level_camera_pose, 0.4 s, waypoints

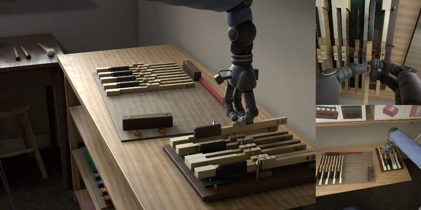R 237 615 1403, 4 100 -4, -32 5 95, 6, tips 0 -15 159, 15 13 160, -15 13 160. Base. Camera 714, 0 37 93, 100 1 0
R559654601504600496468505595006t500500500i500500500m500500500 B500500500

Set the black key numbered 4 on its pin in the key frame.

R559657601504600496468505595000t500508495i500495498m500494497
